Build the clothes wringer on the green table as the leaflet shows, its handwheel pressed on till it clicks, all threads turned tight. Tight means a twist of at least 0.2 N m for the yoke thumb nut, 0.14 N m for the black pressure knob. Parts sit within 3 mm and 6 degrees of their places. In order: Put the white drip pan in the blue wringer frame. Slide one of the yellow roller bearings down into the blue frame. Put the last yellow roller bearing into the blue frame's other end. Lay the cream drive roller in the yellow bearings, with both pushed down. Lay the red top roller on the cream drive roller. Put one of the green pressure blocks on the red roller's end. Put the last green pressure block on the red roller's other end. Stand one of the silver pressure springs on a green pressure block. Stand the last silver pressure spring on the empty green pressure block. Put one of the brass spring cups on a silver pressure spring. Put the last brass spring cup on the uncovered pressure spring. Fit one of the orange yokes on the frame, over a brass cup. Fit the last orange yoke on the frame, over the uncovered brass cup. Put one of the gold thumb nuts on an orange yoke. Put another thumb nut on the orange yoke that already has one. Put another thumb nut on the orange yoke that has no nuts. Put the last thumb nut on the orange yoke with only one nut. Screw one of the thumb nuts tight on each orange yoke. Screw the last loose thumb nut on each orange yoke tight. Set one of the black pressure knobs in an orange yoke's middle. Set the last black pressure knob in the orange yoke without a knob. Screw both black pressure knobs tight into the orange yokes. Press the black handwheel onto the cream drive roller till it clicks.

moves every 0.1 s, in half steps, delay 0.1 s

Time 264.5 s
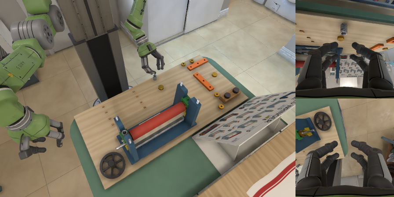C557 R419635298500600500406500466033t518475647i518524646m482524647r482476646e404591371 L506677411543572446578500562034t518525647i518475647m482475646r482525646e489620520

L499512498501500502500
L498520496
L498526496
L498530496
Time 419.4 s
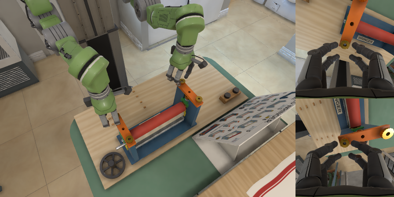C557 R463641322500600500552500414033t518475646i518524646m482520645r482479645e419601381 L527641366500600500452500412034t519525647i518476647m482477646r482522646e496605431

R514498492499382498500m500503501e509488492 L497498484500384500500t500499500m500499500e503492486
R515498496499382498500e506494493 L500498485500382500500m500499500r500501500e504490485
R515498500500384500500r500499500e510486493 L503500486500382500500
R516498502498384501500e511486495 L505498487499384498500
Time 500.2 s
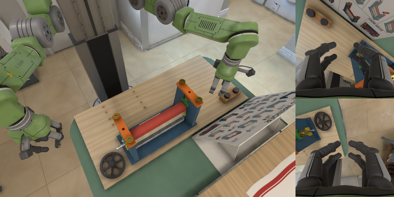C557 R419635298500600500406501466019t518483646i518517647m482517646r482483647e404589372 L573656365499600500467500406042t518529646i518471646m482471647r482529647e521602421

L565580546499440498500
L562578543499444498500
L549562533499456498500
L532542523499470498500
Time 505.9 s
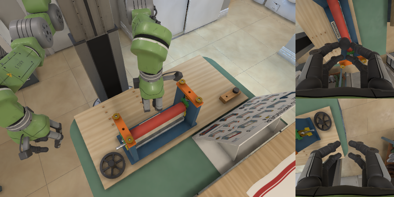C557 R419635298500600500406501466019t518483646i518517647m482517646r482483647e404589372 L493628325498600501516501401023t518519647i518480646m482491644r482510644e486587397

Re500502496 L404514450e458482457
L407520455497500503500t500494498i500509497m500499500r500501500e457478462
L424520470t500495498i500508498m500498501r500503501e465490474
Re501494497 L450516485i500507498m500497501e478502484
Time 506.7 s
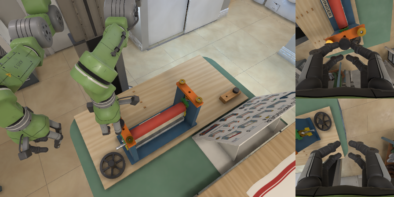C557 R419635298501600500406501466019t518483646i518517647m482517646r482483647e404589372 L468633312497600500516501401024t518519646i518480646m482490644r482511644e475584388

hold
Li500511497
hold
L502498506i500509497m500499500r500501500
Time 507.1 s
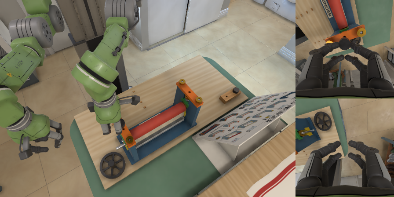C557 R419635298501600500406501466019t518483646i518517647m482517646r482483647e404589372 L468633312496600500516501401023t518519647i518480646m482492643r482509644e475584388

Lt500494498m500498501
Lt500495498i500507498m500497501r500503501
hold
Lt500494498i500508497m500499500r500501500
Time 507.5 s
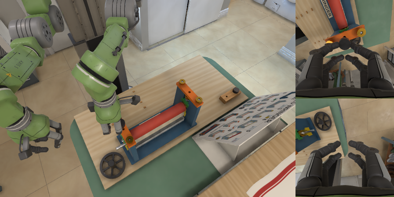C557 R419635298501600500406501466019t518483646i518517647m482517646r482483647e404589372 L468633312496600500516501401024t518519646i518480647m482490644r482510644e476584388

L500500504499502498500t500493498i500510497m500502499r500498499
L500504504
L501510506500500496500
L503514507501500493500
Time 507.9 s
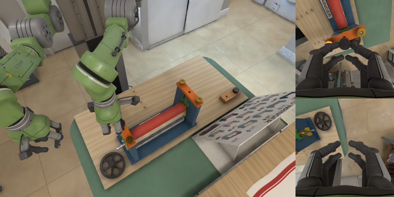C557 R419635298501600500406501466019t518483646i518517647m482517646r482483647e404589372 L468635312498600500515500401023t518519647i518480646m482492643r482509643e475585389

L502516506
L500518504499500498500
L500520504499500498500
L502520506
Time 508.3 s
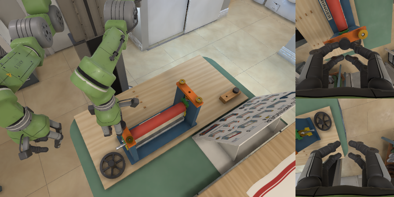C557 R419635298501600500406501466019t518483646i518517647m482517646r482483647e404589372 L468639312501600500515500401023t518519647i518480646m482492643r482509643e474587389

L502516504
L502512504
L502506504
hold
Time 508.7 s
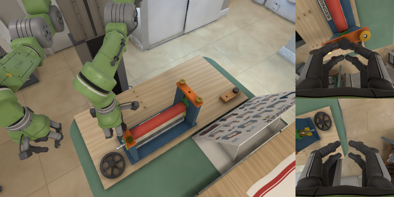C557 R419635298501600500406501466019t518483646i518517647m482517646r482483647e404589372 L468642312501600500515500401023t518519647i518480646m482492643r482509643e474589389

hold
Lt500496499i500505499
Lt500499500i500500501
Lt500501500i500499500m500499500r500501500
Lt500502500i500498500m500498500r500502500
Lt500503499i500498499m500497500r500503500
Li500497499m500496500r500504500
Lt500506500i500494500m500488502r500512502
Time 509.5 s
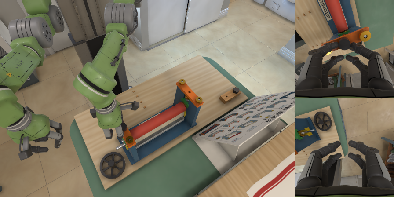C557 R419635298501600500406501466019t518483646i518517647m482517646r482483647e404589372 L468642312501600500515500401029t518522646i518477646m482490643r482511643e474589389

Lt500504500i500496500m500486502r500513502
Lm500488503r500512503
L500496504t500501500m500492502
L500486504r500504501
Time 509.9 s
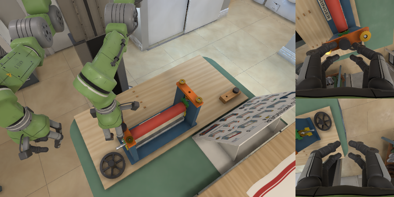C557 R419635298501600500406501466019t518483646i518517647m482517646r482483647e404589372 L468642312501600500515500401037t518526646i518473646m482476646r482524646e474589389

L503470507t500503500i500498500m500495500r500505500
L515446515m500496500
L532428528i500498500
L555432546
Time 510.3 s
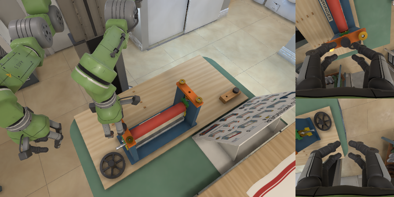C557 R419635297501600500406501466019t518483646i518517647m482517646r482483647e404589372 L471632315501600500515500401041t518529646i518471647m482472646r482529646e476585391

L573446564498500501500i500499500
L588466573
L593482573
L594496573501500497500
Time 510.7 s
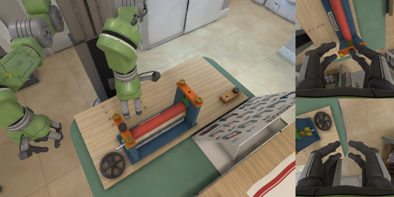C557 R419635298501600500406501466019t518483646i518517647m482517646r482483647e404589372 L488624328501600498515498401042t518529646i518471647m482471646r482529646e484585403

L595504570
L597510569
L597514567
L597520567
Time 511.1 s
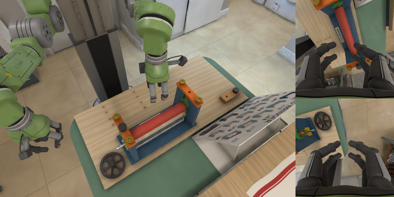C557 R419635298501600500406501466019t518483646i518517647m482517646r482483647e404589372 L508625342501600498515497401042t518529646i518471647m482471646r482529646e492588415

L596524565
L597528563
L596530561
L595532559500500500500
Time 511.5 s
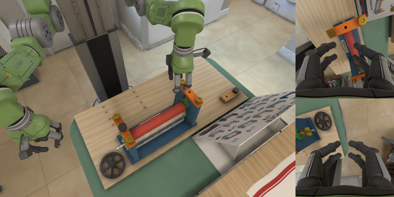C557 R419635298501600500406501466019t518483646i518517647m482517646r482483647e404589372 L529631354501600498515498401042t518529646i518471647m482471646r482529646e498592423

L594536557
L595540555
L595542553
L594544551
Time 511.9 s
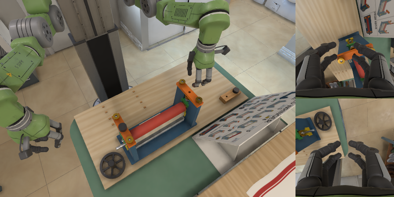C557 R419635298501600500406501466019t518483646i518517647m482517646r482483647e404589372 L549640365501600498515498401042t518529646i518471647m482471646r482529646e506597428

L593546549502500499500
L591550546
L593552543
L591556539
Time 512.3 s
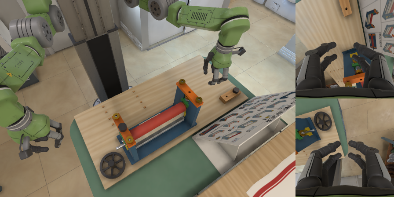C557 R419635298501600500406501466019t518483646i518517647m482517646r482483647e404589372 L569650375500600499515499401042t518529646i518471647m482471646r482529646e515601429

L590558537500500500500
L590562533
L588564527
L585568520
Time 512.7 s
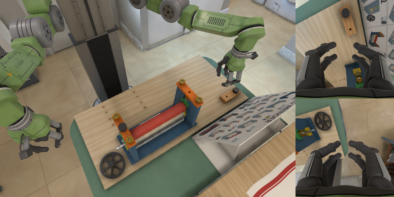C557 R419635298501600500406501466019t518483646i518517647m482517646r482483647e404589372 L588664382499600500515500401042t518529646i518471647m482471646r482529646e527602429

L580568513501500497500
L562558508
L540540502
L517520499
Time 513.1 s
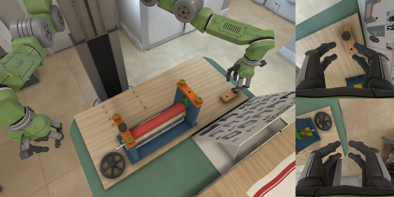C557 R419635298500600500406500466019t518483646i518517647m482517646r482483647e404589372 L602677384499600501515501401042t518529646i518471647m482471646r482529646e539600425

hold
hold
hold
hold
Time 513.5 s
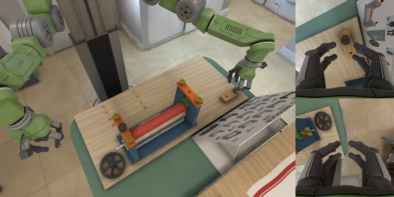C557 R419635298500600500406501466019t518483646i518517647m482517646r482483647e404589372 L603677383500600500515500401042t518529646i518471647m482471646r482529646e539600425

hold
L497500499
hold
L496496500
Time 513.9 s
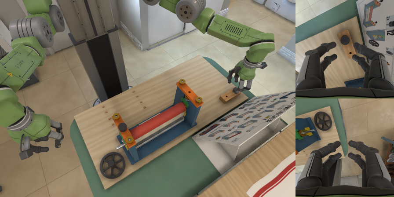C557 R419635298500600500406500466019t518483646i518517647m482517646r482483647e404589372 L603678383500600500515500401042t518529646i518471647m482471646r482529646e539600425

hold
hold
hold
L499510503
L499524503e511492495
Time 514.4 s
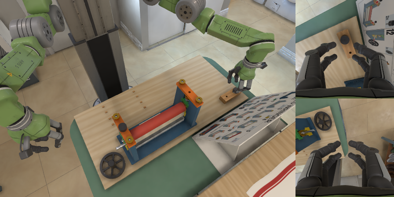C557 R419635298500600500406500466019t518483646i518517647m482517646r482483647e404589372 L603677383500600500515500401042t518529646i518471647m482471646r482529646e539600425

Re501498497 L499536503498500501500e512496493
Re501496497 L499540503e511506495
L497532503e507512495
Re502500495 L499516503t500498500i500503500m500502500r500498500e505508496
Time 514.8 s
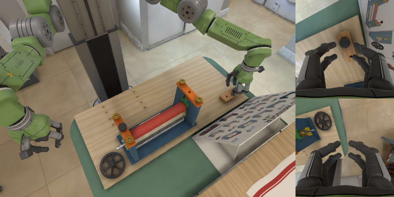C557 R419635298500600500406500466019t518483646i518517647m482517646r482483647e404589372 L603685383499600500515500401042t518529646i518471647m482471646r482529646e541601424

L497508503t500492500i500508500m500508500r500492500
Lt500489500i500512500m500511500r500489500
Lt500499500i500503500m500502500r500498500
Lt500497499i500508498m500506498r500494498
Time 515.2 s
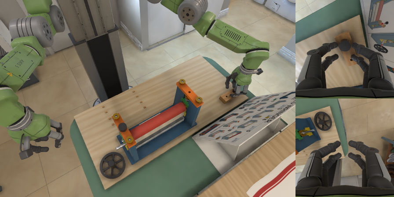C557 R419635298500600500406500466019t518483646i518517647m482517646r482483647e404589372 L603687383500600500515500401029t518521646i518476647m482479646r482522646e541602424

Lt500498499i500508497m500505498r500495498
Lt500494498i500509497m500508498r500492498
Lt500494499i500508498m500507499r500493499
Lt500494498m500505499
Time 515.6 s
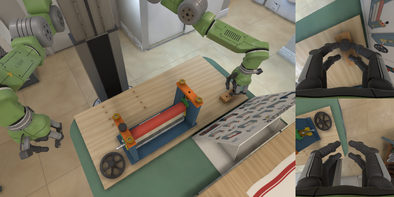C557 R419635298500600500406500466019t518483646i518517647m482517646r482483647e404589372 L603687383500600499515499401025t518521646i518481645m482484644r482516644e541602424

Lt500494498i500508498r500497499
Lt500493498i500509497m500503499r500497499
hold
L495496504
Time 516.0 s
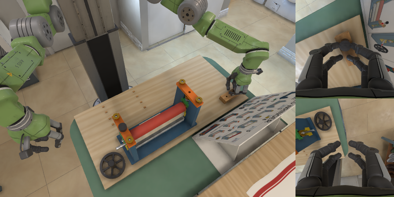C557 R419635298500600500406500466019t518483646i518517647m482517646r482483647e404589372 L603687383500600499515499401024t518520646i518480646m482488643r482512643e541602424

hold
hold
hold
R517498508500494500500 L496486502
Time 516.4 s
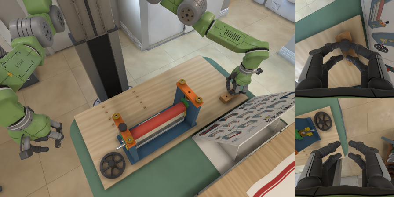C557 R419635298500600500406500466019t518483646i518517647m482517646r482483647e404589372 L603687383500600499515499401024t518520646i518481646m482489643r482511643e541602424

R539496514500486500500e517514499 L496470502
R567492523498478501500e528524499 L492444501
R591490528498470501500 L484422498e482498503
R603490532499466498500 L464412487
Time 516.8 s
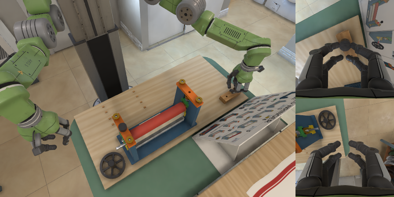C557 R430634301500600500411500455019t518483646i518517647m482517646r482483647e409592373 L602679383500600499515499401024t518520646i518481646m482489643r482511643e538602426

R606492535501464497500 L440416476
R606494535499464498500 L423422468
R604498534500466500500 L413430466
R601504533502466499500 L410436463
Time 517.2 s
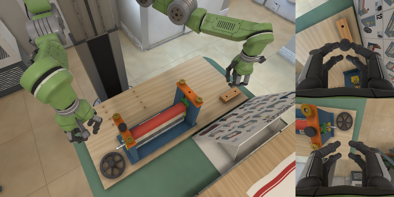C557 R453633308500600499426499433019t518483646i518517647m482517646r482483647e418590374 L590662378501600499515499401024t518520646i518481646m482490643r482511643e527604426

R598508530501468497500 L409440461503500501500
R578510523499474498500 L406442460
R551508517499482498500 L405446461
R524504509 L405446461
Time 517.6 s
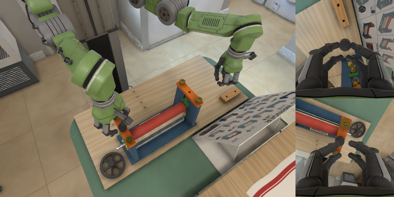C557 R472634313499600500442500419019t518483646i518517647m482517646r482483647e427590373 L571650369501600500515499401024t518520646i518481646m482490643r482511643e516602424

R504500505 L402448459
L401450458
L401454458
L402460459503498501500
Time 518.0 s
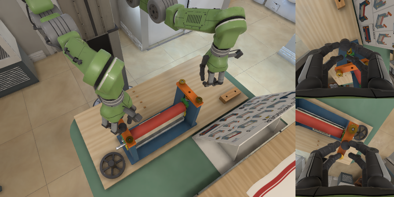C557 R474635314500600500443500418019t518483646i518517647m482517646r482483647e427590373 L551639361501600500515499401024t518520646i518481646m482490643r482511643e508598422

L407468462
L427482468
L449492478
L474496490
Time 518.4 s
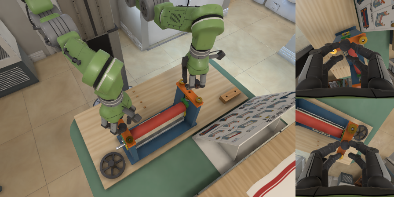C557 R474635314500600500443500418019t518483646i518517647m482517646r482483647e427590373 L534634353501600501516501401024t518520646i518481646m482490643r482511643e501595419

L491498499
hold
hold
hold
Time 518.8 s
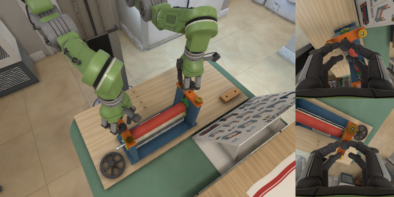C557 R474635314500600500443500418019t518483646i518517647m482517646r482483647e427590373 L532634352501600501516501401024t518520646i518481646m482490643r482511643e501595419

hold
L500498500
R498500501 L500500500
hold
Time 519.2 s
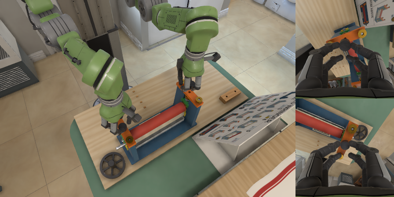C557 R474635314500600500443500418019t518483646i518517647m482517646r482483647e427590373 L532634352500600501516501401024t518520646i518481646m482490643r482511643e501595418

Le498484505
hold
Le499490503
L499498503
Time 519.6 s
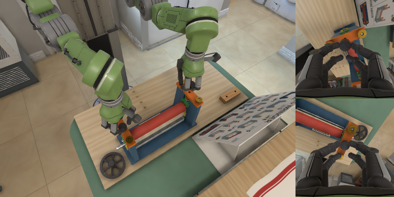C557 R474635314500600500443500418019t518483646i518517647m482517646r482483647e427590373 L532634352500600501516501401024t518520646i518481646m482490643r482511643e501594419

hold
R499502503 L499500503
R498510501 L501504502
R498520501 L501508502497500499500
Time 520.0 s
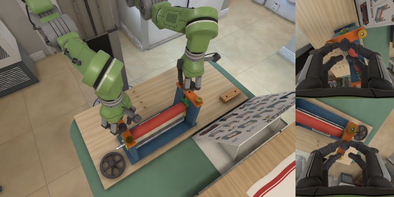C557 R474636313500600500443500418019t518483646i518517647m482517646r482483647e427591373 L533634352500600501516501401024t518520646i518481646m482490643r482511643e501594419

R498528501 L501512502
R497526503498500501500 L502518504
R497518503 L502518504
R499510503t500505500i500495500m500496500r500505500 L499518503
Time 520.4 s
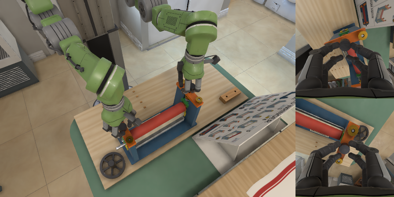C557 R474641313500600500443500418019t518483646i518517647m482517646r482483647e427594373 L533638352501600500516500401024t518520646i518481646m482490643r482511643e501597419

L499518503
R499502503t500505500i500495500m500496500r500505500 L498518501
R499506503t500504500i500495500m500496500r500505500 L499514503
R499506503t500504499i500494498m500495498r500506498 L499506503
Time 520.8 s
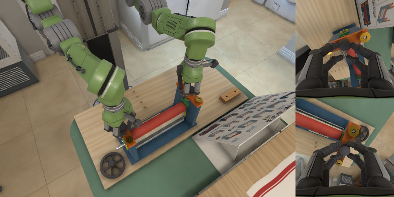C557 R474643313500600499443499418008t518488647i518512647m482513646r482488647e427595374 L533642352501600500516500401023t518520646i518480646m482490643r482511643e501599420

Rt500511495i500484492m500484493r500517492
Rt500511495i500484492m500484493r500516492
Rt500510495m500486494r500515493
Rt500509496i500484493m500487494r500515493
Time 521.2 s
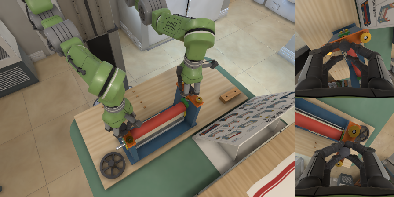C557 R474643313500600499443499418000t519494644i518508645m482506644r482493645e427595374 L533642352501600500516500401023t518520646i518480646m482490643r482511643e501600420

R499498503i500486494m500488495r500514494
Rm500489495r500513494 Lt500496499i500508498
Rt499507497i500487495m500490496r500512495 Lt500499500i500503500
Rt499506497i500489495m500491496r500511495 Lt500501500i500499500m500499500r500501500
Rt499505498i500490496m500492497r500510496 Lt500501500i500499500m500498500r500502500
Rt500504499i500491497m500494498r500509497 Lt500502499i500498499m500497500r500503500
Ri500492497m500495498r500507497 Lt500502500i500498500m500497500r500503500
Rt500503499i500494498m500496499r500506498 Lt500505500i500495500m500493501r500507501
Rt499502499i500495498m500497499r500504498 Lm500490502r500510502
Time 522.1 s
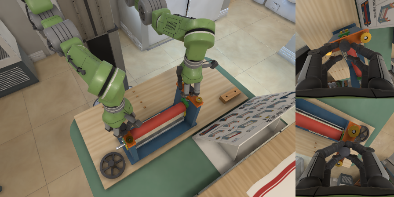C557 R474643313500600499443499418000t519493645i518508646m482507645r482493645e427595374 L533642352501600500516500401030t518523646i518477646m482486643r482515643e501600420

Rt499500500i500496499m500499500r500503499 Lt500503501m500490503r500510503
Ri500496499 L498496501m500492502r500508502
Ri500497499m500499500r500502499 L499488503m500495502
Ri500498499m500500501r500502500 L499476503500490500500t500498500i500502500m500501501r500499501
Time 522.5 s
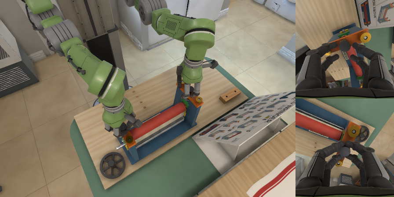C557 R474643313500600499443499418001t519492646i518509646m482507645r482492646e427595374 L533641352501600500516500401036t518526647i518474646m482476646r482525646e501599420

Rm500501500r500501500 L501466502500454500500t500495500i500504501m500504501r500496501
Rt499500500m500501500 L503460501498416501500t500495500m500505500
Ri500498499 L503470503498394501500t500495500i500504500m500505500r500495500
Ri500499500r500501500 L503482503500386500500t500495500i500506500m500504500r500495500
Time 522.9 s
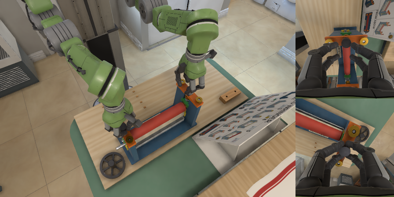C557 R474643313500600499443499418001t519492646i518510646m482508645r482492646e427595373 L534635352501600499563499422028t518521647i518477647m482480647r482521647e502597418

L503490503500382500500t500497499i500506498m500505498r500495498
Rm500501501 L502494504498380501500t500488495i500518493m500518493r500482493
Rt500499501 L502496504498380501500t500499499i500502499m500503499r500498499
L503498503499380503500t500493498i500510497m500510497r500490497
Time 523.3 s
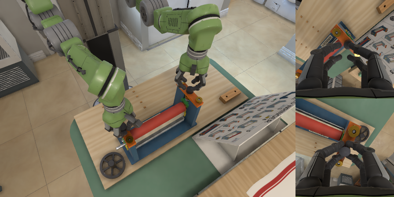C557 R474643313500600499443499418002t519492646i518510647m482509646r482492646e427595373 L534633352501600499600499498007t518512644i518489643m482491643r482509643e503599417

L503498503501380502500t500505503i500493504m500491504r500508504
L502500504500380500500r500507503
L501502502500380500500
L501502502498380501500
